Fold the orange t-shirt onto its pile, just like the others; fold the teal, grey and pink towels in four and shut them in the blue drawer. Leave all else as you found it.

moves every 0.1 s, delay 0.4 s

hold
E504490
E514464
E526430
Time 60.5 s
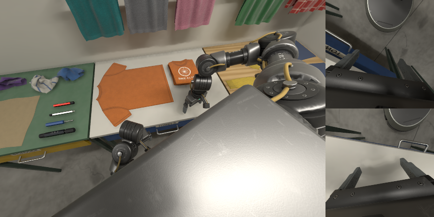C560 R545666349500600500418500443110e600572353 L471673294500600500417500444110e451642223 E465560

E537401
E542388
E539398
E528427
hold
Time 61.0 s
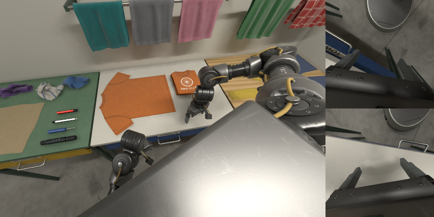C553 R550668346500600500415500447110e605574348 L473674294500600500415500447110e451644223 E468553

hold
hold
hold
hold
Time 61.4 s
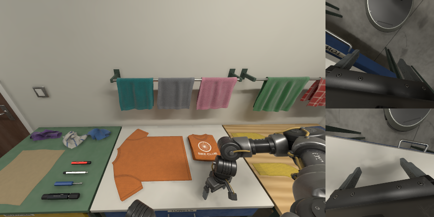C529 R567676333500600500408500461110e622582325 L483683293500600500408500461110e450652227 E477529

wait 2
E489500
E465500
E431500
E397500
E371500
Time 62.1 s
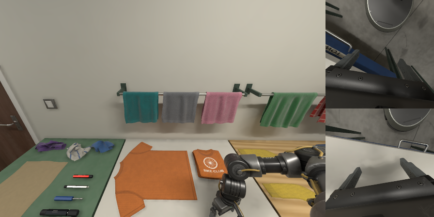C526 R569677331500600500407500463110e624584322 L485684293500600500407500463110e450653228 E478526

E359500
E361500
E379500
E410500
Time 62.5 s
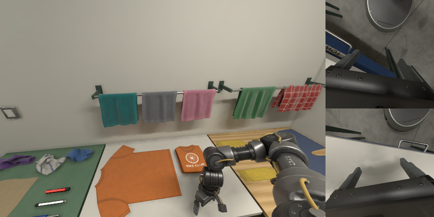C526 R546677343500600500417500444110e601584347 L471684289500600500417500444110e451653217 E466526

E446500
hold
hold
hold
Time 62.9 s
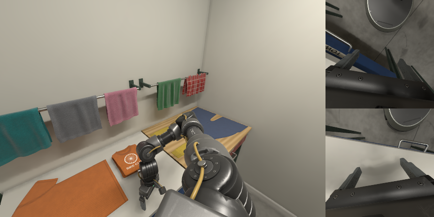C526 R477677350500600500460500408110e522584382 L444684264500600500460500408110e465653193 E433526

hold
hold
hold
E503500
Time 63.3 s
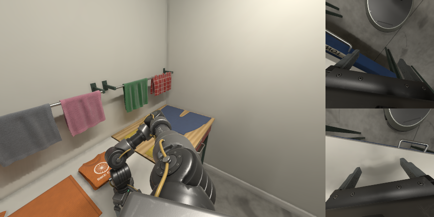C526 R455677344500600500477500403110e493584384 L438684253500600500477500403110e472653187 E423526

E515501
E536502
E564503
E593504
E620506
E643507
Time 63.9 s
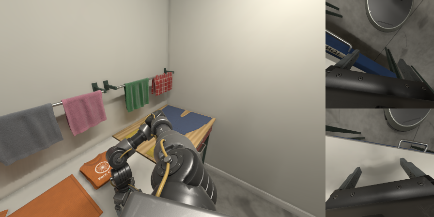C526 R458677345500600500475500403110e497583384 L439684254500600500475500403110e471653187 E424526

E661508
E674508
E681508
E681508
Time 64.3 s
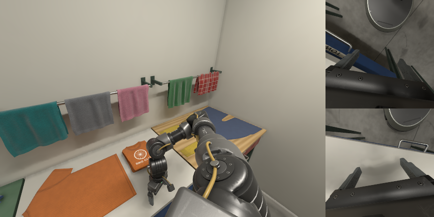C527 R504677352500600500441500419110e555583374 L453683275500600500441500419110e458653201 E446527

E676508
E664508
E647507
E626506
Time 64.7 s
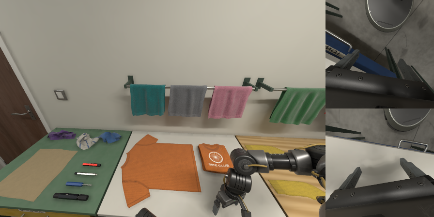C529 R584676320500600500403500477110e636582303 L494683295500600500403500477110e450652236 E487529

E600505
E569504
E539502
hold
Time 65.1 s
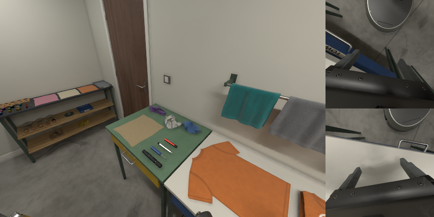C530 R622675248500600500410500543110e653582202 L537682284500600500410500543110e466651266 E525531

hold
hold
hold
hold
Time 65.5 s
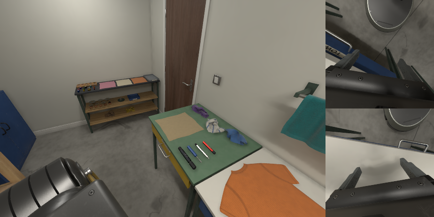C531 R622675212500600500426500568110e639581159 L552682271500600500426500568110e478651275 E542531

hold
E496502
E477512
E446529
E411548
E384562
E374567
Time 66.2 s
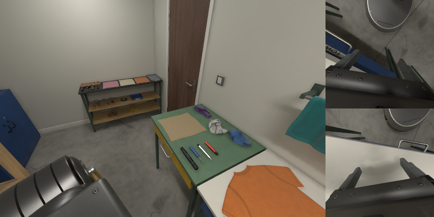C531 R622675210500600500427500568110e638581157 L552682271500600500427500569110e478651275 E543531

E382563
E408549
E444530
hold
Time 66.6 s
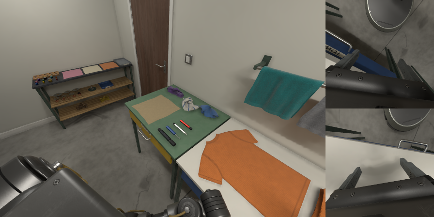C540 R622672247500600500410500545110e653578201 L538679285500600500411500545110e466648268 E526540

hold
hold
hold
hold
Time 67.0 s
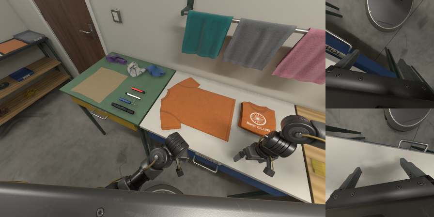C553 R605668299500600500400500504110e651574269 L512674298500600500400500504110e454644253 E502553

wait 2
L500499503502501500500
L501497509505504499500
L503493518509508499500
L504489526513513499500
L506485533517518499500
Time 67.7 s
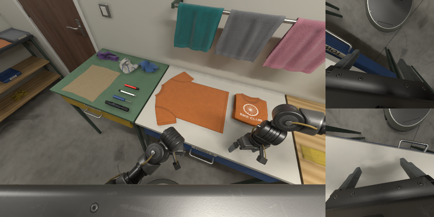C554 R602667303500600500400500500110e650574274 L510674299500600500400500500110e453643252 E500554

L508481538520522499500
L511475542524526500500
L512471543526530501500
L514468541528534503500
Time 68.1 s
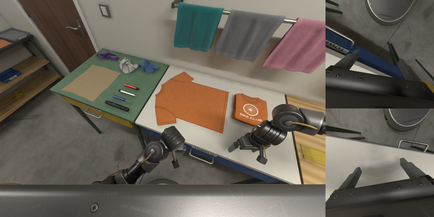C554 R602667303500600500400500500110e650574275 L511672305502599511401501510110e451643256 E500554

L515466536529538505500
L514466530529541508500
L512469523528544511500
L507475515527545514500e461461552
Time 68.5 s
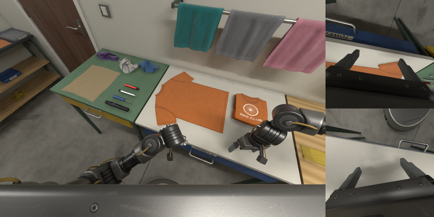C554 R602667303500600500400500500110e650574274 L515663321510591539410492543110e443640270 E500554

L499481508525546518500e458455551
L489489502523546521500e458449546
L479496498520546524500e459444540
L466505495516543526500e459442534
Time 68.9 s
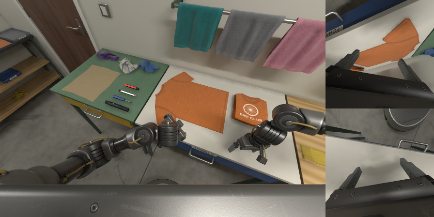C554 R602667303500600500400500500110e650574274 L521650333530573561446460574110e431630291 E500554

L453509495513541528500e459439527
L440512495509538530500e460436523
L430511495505534531500e462434518
L423509494502530530500e465437510
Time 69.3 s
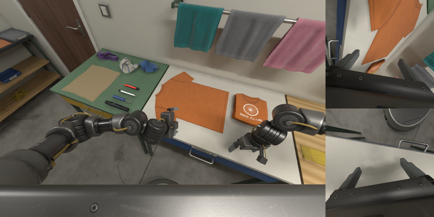C554 R602667303500600500400500500110e650574274 L517644335550565558510430570110e415610310 E500554

L418505493499526529500e466439504
L416501492497522527500e469443498
L417497490495518525500e471446495
L422494489493515522500e475452491
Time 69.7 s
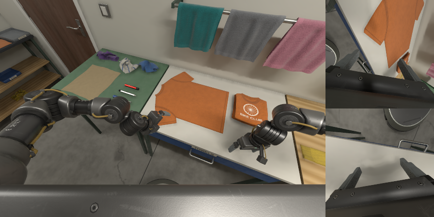C554 R602667303500600500400500500110e650574274 L496648333548577542567437540110e399586319 E500554

L430491487492512520500e479459491
L438489487493509517500e482465490
L447489486493507514500e485472490
L457491487494505511500e489479491
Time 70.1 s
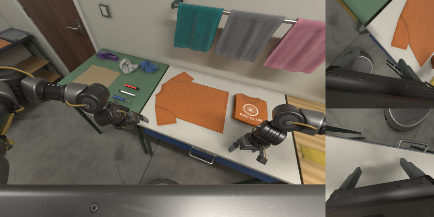C554 R602667303500600500400500500110e650574274 L464649330528592528593467515110e386564318 E500554

L468492489495503508500e491484492
L478494493496502506500
L488496496
R500500500
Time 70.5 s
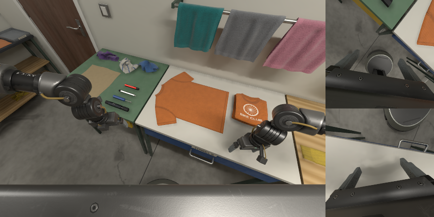C554 R602667303500600500400500500110e650574274 L441646326510598517599489504110e377550313 E500554

hold
hold
R496497502500492500500 L500500500
R492494503500485500495
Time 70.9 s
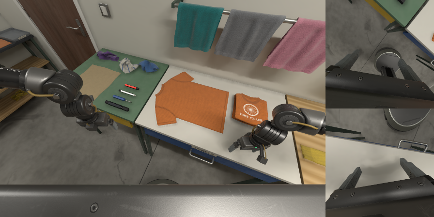C554 R602667303500600500400500500110e650574274 L428642322500599510600500500110e375545311 E500554

R489492505500480500500
R488492505500480500494
R488492505500480500500e494496514
R489492504500481500500e494492515
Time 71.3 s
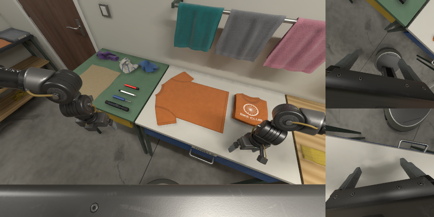C554 R602667303500600500400500497110e650574275 L428642322500599510600500500110e374545311 E500554

R489492504500480500500e493489517
R488493504500480500495e493490517
R488493504500480500500e492489518
R489493505500481500500e493490516
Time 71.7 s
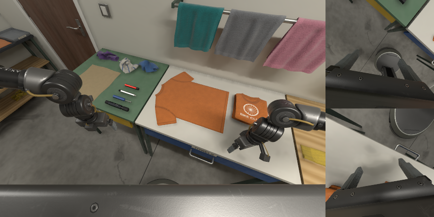C554 R598664305500600500404500471102e648574279 L428642322500599510600500500110e374545311 E500554

R489492505500480500500e493491515
R489493504500481500495e492491515
R489493504500480500500
R489493505500480500500
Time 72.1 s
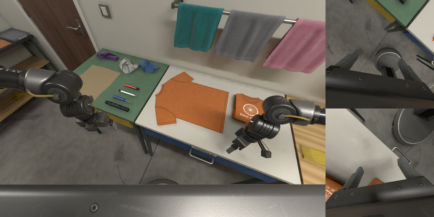C554 R593661306500600500416500446097e645570286 L428643322500599510600500500110e374545311 E500554

R489493505500480500500e491492514
R489493505500481500495e490490515
R488494505500481500500e489489516
R488494504500481500500e489493514
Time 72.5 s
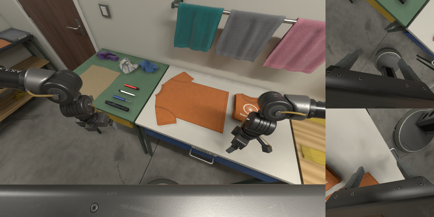C554 R589659308500600500431500428092e642566292 L428642322500599510600500500110e374545311 E500554

R489494504500480500500e490492513
R489494505500480500495
R489494505500480500500
R488495505500481500500e489492513
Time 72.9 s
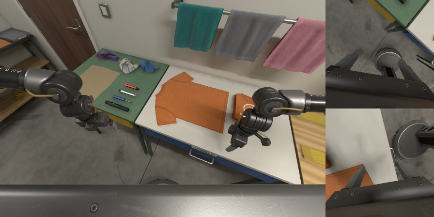C554 R584656310500600500456500410087e638563297 L428643322500599510600500500110e374545311 E500554

R489495505500481500500
R488495505500480499496
R489495505501480499500e486493513
R489494505501480499500e484486515
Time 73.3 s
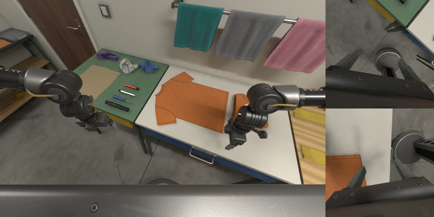C554 R580653312500600500482500402082e634561302 L428642322500599510600500500110e374545311 E500554

R489494505501481499500
R489494505501480499495
R488495505501480499500
R489496505501480499500
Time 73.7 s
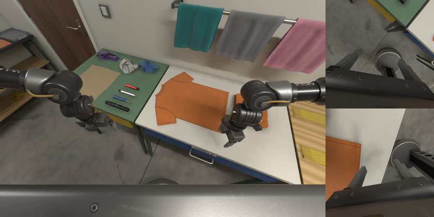C554 R575652314501600500509500400078e629558308 L428643322500599510600500500110e374545311 E500554

R489496505501481499500
R489495506501480499496
R488495506501480499500
R488495506501481499497
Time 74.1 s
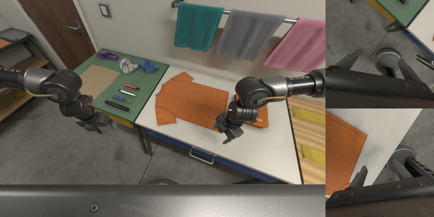C554 R571649316502600502536502407073e624554312 L428642322500599510600500500110e374545311 E500554

R488496505501481499500e487494509
R488496505501480499500
R489496505501480499500
R489496506501480499496
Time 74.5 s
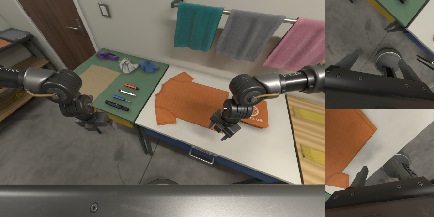C554 R567647318502600504557502418069e619553316 L428642322500599510600500500110e374545311 E500554

R489496506501480499500
R488496506501480499500
R488496506501480499500
R488496506501481499495
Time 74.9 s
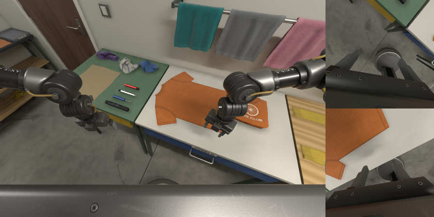C554 R562645321502600506579502439066e615551319 L428642322500599510600500500110e374545311 E500554

R488496505501481499500
R488496505501481499500
R488497506501480499500
R489497506501481500500e491496504
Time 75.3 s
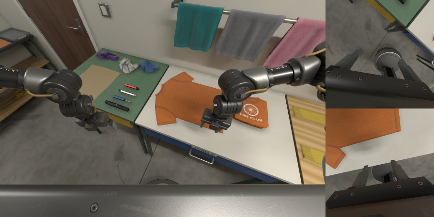C554 R557644323502600508593501463062e610550322 L428642322500599510600500500110e374545311 E500554

R493498503500488500500
R497499501500495500497
hold
hold
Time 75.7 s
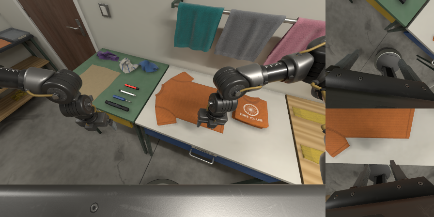C554 R552642325501600509599500489057e606549324 L428642322500599510600500500110e374545311 E500554

hold
hold
hold
B500500497
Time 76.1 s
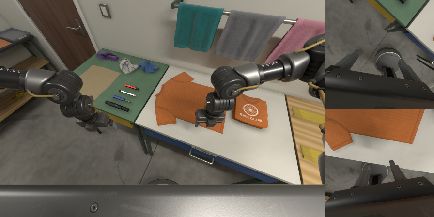C554 R550643326500600510600500500054e605549324 L428643322500599510600500500110e374545311 E500554

B500500486
B500500471
R502500500 B500500455
L503499501 B500500443
R503500499 B500500432
R502500499 B500500426
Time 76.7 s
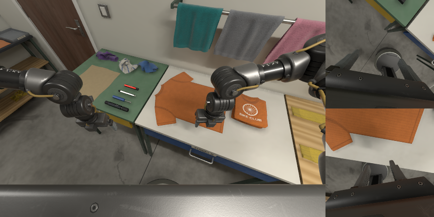C554 R551643326500600510600500500054e605549324 L428643322500599510600500500110e375545311 E500554

L501500500 B500500422
L501500499500501500500 B500500423
R500500499500501500500 B500500426
B500500435
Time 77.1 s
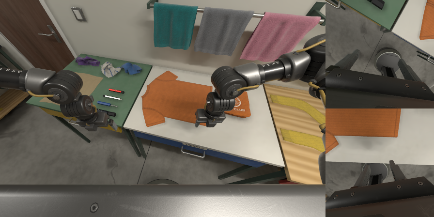C554 R551643326500600510600500500054e605549324 L428643322500599510600500500110e375545311 E500554

B500500445
R499499500 B500500458
R498499500 L498500499 B500500472
L497500499500499500500 B501500488
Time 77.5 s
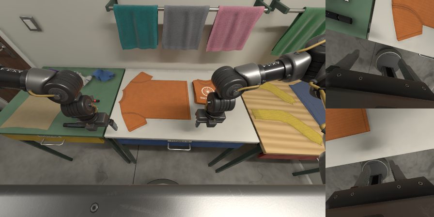C554 R551643326500600510600500499054e605549324 L429643322500599510600500499110e375545311 E500554

R497500500500499500500 B508500498
B522500501
B538500501
B551500500
